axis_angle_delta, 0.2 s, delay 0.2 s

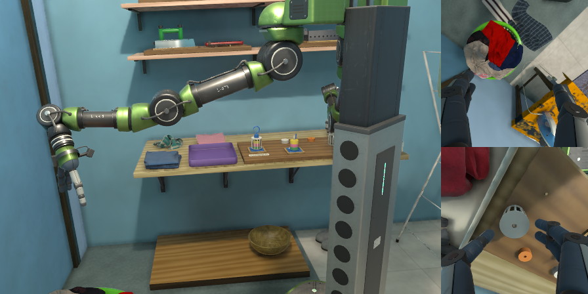R 425 -681 118, 1 1 -100, -4 100 1, 68, tips 0 -43 145, 12 42 147, -12 42 147. L 404 794 222, 0 0 -100, -100 0 0, 126, tips 0 75 145, 12 -74 147, -12 -74 147. Base. Camera -668 1106 676, 73 -62 -30, -66 -75 -4

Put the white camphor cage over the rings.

right position: 0.1 0.0 -0.1; rotation: -0.63 0.62 0.47 0.6; thumb: 0.0 0.0 0.0; index: 0.0 0.0 0.0; middle: 0.0 0.0 0.0
left position: 0.0 0.0 0.0; rotation: -0.51 0.86 0.08 0.1
base: 0.0 0.0 0.0
